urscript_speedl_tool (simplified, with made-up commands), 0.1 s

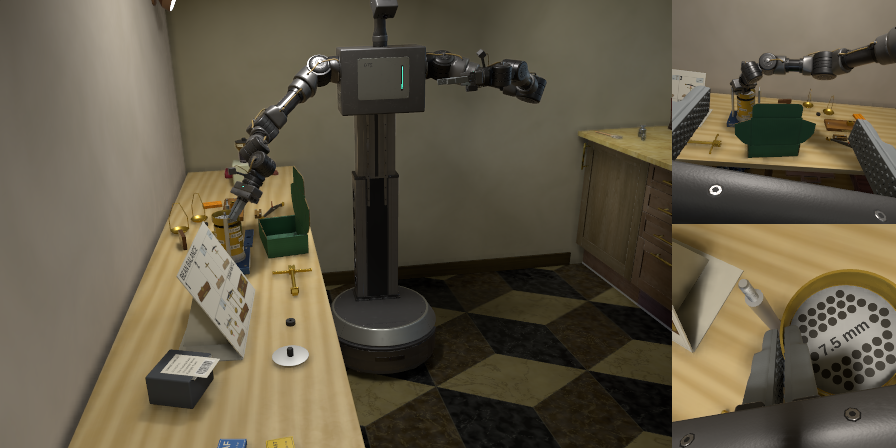R -372 644 1846, -49 75 -45, -67 1 74, 4. L 387 250 2129, -99 7 -11, -10 13 99, 110. Base. Camera 1637, -1 35 94, 100 3 0

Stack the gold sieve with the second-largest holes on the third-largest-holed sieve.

right: speedl(in_tool([-0.003, -0.003, -0.002, -0.04, 0.01, -0.03]), a=5)
right: rq_move(255)
left: speedl(in_tool([0.000, 0.000, 0.000, 0.00, 0.00, 0.00]), a=5)
left: rq_move(0)
set_base([0.000, 0.000, 0.00])
